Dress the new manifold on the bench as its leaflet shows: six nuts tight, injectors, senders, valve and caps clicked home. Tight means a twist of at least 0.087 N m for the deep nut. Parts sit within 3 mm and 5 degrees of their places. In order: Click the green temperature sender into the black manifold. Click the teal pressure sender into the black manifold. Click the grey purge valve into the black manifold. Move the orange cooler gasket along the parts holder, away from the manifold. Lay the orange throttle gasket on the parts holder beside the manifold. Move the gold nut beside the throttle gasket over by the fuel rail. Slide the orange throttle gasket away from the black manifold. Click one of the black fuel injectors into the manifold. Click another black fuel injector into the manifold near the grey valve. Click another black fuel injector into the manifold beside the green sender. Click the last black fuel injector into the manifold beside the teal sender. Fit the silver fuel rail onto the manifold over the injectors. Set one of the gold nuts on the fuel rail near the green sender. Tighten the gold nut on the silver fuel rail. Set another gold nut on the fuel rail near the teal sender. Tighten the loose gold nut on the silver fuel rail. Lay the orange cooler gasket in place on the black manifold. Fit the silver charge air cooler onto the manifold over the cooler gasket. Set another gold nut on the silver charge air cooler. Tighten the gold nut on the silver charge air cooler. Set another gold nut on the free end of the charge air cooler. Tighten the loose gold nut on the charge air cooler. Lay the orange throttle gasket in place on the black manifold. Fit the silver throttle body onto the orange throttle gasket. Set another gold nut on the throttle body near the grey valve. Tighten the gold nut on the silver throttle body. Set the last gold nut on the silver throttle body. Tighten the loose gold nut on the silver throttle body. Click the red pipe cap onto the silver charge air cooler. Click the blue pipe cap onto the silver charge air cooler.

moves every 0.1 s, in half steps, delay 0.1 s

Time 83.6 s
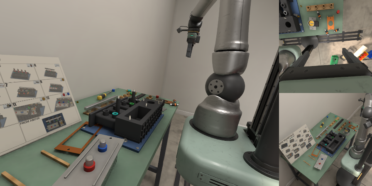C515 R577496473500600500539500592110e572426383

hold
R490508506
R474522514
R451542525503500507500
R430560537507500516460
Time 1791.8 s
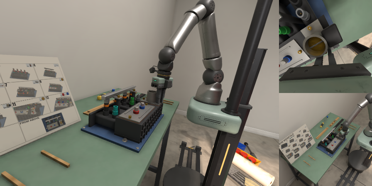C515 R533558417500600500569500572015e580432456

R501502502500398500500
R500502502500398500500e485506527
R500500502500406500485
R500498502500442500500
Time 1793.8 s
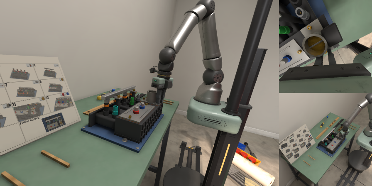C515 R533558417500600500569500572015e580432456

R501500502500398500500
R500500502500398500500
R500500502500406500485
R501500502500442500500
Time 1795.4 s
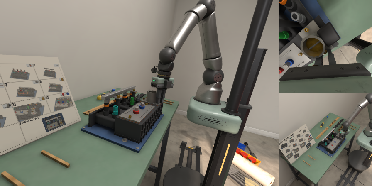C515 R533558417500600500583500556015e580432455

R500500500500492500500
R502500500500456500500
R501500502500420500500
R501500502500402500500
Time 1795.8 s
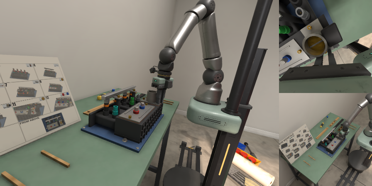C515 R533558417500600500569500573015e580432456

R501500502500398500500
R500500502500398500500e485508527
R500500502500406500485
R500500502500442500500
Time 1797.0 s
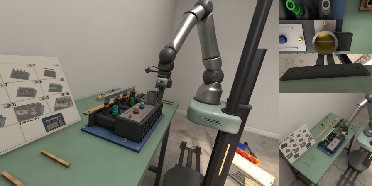C515 R533558417500600500542500591009e578433458

R499500498500594500510
R500500500500560500506
hold
hold
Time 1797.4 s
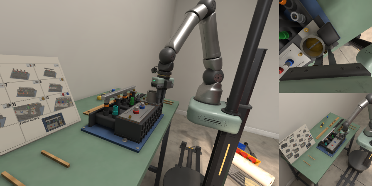C515 R533558417500600500583500556015e580432454

R500500500500492500500
R500502500500458500500
R501502502500420500500e487504522
R501500502500402500500
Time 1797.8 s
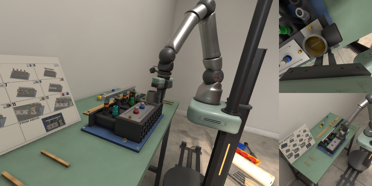C515 R533558417500600500569500572015e580432455

R501500502500398500500
R502502500500398500500
R500502502500406500485
R497500503500442500500
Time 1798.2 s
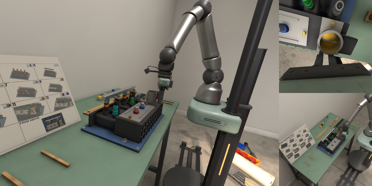C515 R533558417500600500500500600015e577433460

R498500501500480500500
hold
R500500500500508500500
R500502498500542500500
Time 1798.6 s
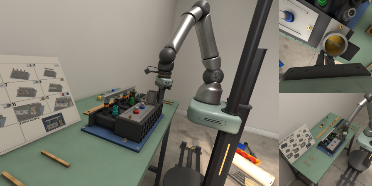C515 R533558418500600500483500599009e577433462

R499502498500580500500
R499502498500600500500
R499502498500604500500
R498502500500602500500
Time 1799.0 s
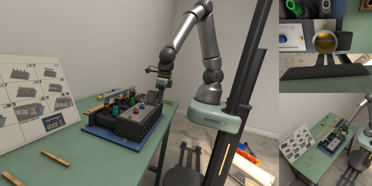C515 R533558417500600500541500591009e578433458

R498502500500594500510e505498487
R498502500500560500506
R498502500
hold
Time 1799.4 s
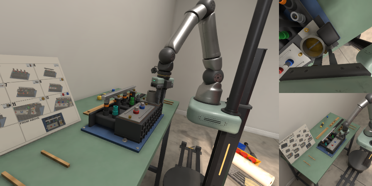C515 R532558417500600500583500556015e580432455

hold
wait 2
R501500502500458500500
R501500502500414500500
R501500504500400500500
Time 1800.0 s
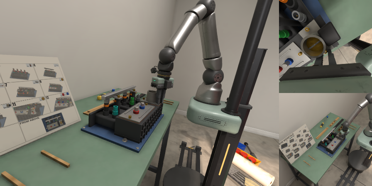C515 R533558417500600500575500566015e580432456

R501500502500400500500
R500500502500398500500
R500500502500406500485e485506527
R500500502500442500500
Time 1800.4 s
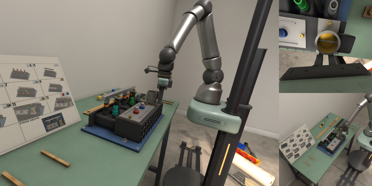C515 R533558418500600500509500600015e578433460

R500500502500480500500
hold
R500500500500508500500
R500500500500544500500
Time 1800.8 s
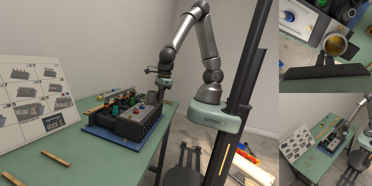C515 R533558418500600500482500598009e576433463

R500500498500582500500
R500500498500598500500
R500500500500600500500
R498500500500600500500
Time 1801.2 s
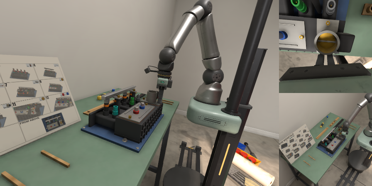C515 R533558417500600500533500594009e578433459

R498500500500594500510
R500500500500560500506
R500500500500514500500
R500500500500460500500
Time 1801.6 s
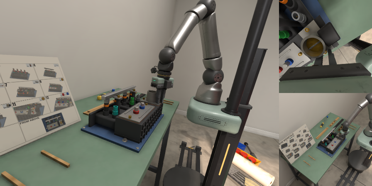C515 R533558417500600500582500557015e580432455

R501500502500418500500
R501500502500402500500e488504526
R501502502500400500500
R500502502500398500500
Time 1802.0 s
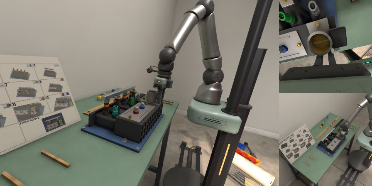C515 R533558417500600500546500589015e579432458

R500500502500404500485
R500500502500442500500
R500502500500480500500
hold
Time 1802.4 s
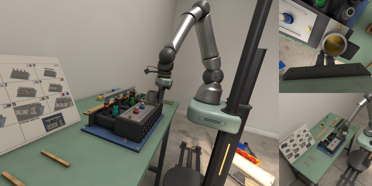C515 R533558418500600500484500599009e577433462

R500502500500508500500
R500502500500540500500
R500502500500574500500
R500502498500590500500
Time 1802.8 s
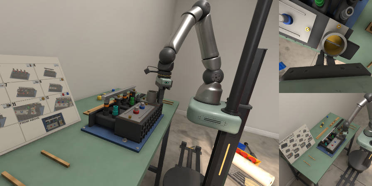C515 R533558418500600500495500600009e577433461

R500502498500594500500
R500502500500594500500
R500502500500588500500
R500502500500558500500
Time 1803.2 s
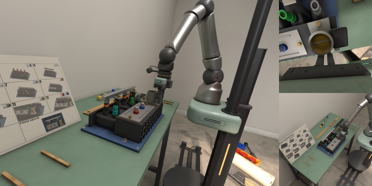C515 R533558417500600500558500581010e579432456

hold
hold
hold
R500502502500502500510
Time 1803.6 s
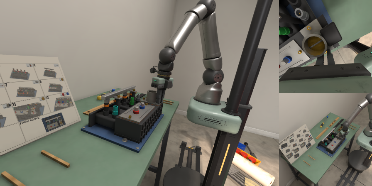C515 R533558417500600500576500565010e580432455

R500502502500502500505
hold
hold
hold
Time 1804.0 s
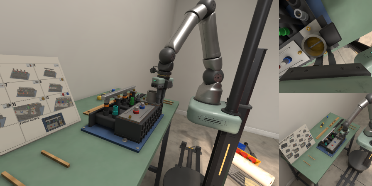C515 R533558417500600500577500564015e580432455

hold
R500490500
R500476498
R497466487
R489460477
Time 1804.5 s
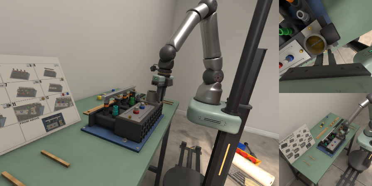C515 R533555417500600500577500564015e582431455

R475438465
R465414463
R460398476
R458392496500502500516
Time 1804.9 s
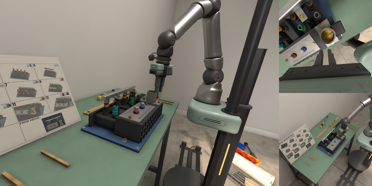C515 R527539410500600500577500564015e586430455

R458400529500510500500
R460412558500520500500
R463430586500526500500
R468446601500528500500
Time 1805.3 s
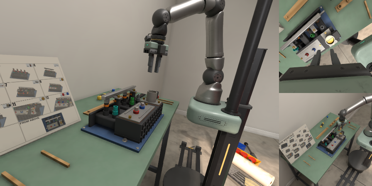C515 R518518418499600500583500556031e592428457

R474464613502528500500
R481478617502528500500
R489488619502526499500
R493496619502524500500
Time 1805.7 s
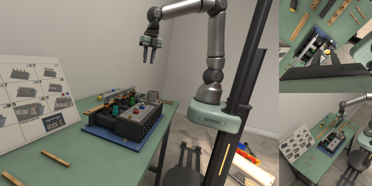C515 R513511443500600501593500537031e598426461

R497506620502524500500
R505510620500524500500
R509516619500524500500
R513524618502526500500
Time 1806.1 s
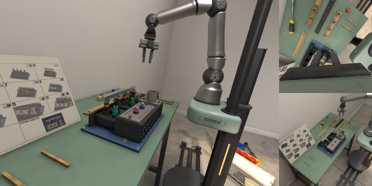C515 R513512469500600501598500519031e599426464

R519532613502526500500
R524538610502526500500
R531546606502526500500
R534554602502528500500
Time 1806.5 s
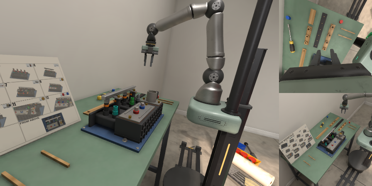C515 R518519494500600501600500499031e598426468

R540562594502530500500
R544572584502532500500e486508534
R547582571502532500500
R548590557501530502500
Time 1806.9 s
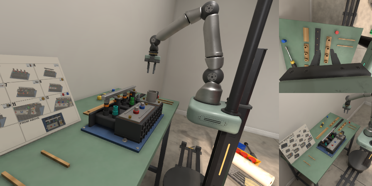C515 R527534514500600502597501476031e595428474

R551598539501524502500
R554602523502516500500
R555602503500508500500
R552594488
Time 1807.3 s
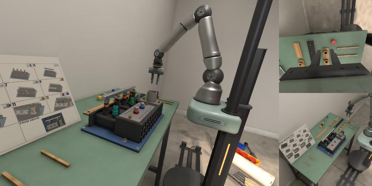C515 R538556521500600503592502461031e589431482

R543572483
R528548484
R515524489
hold
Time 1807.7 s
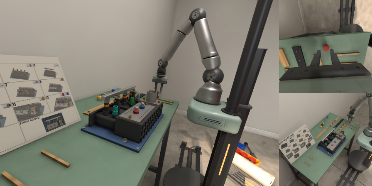C515 R546570518499600503592502461031e584434487

hold
hold
hold
R500514502498500500500
R498528501496500499500
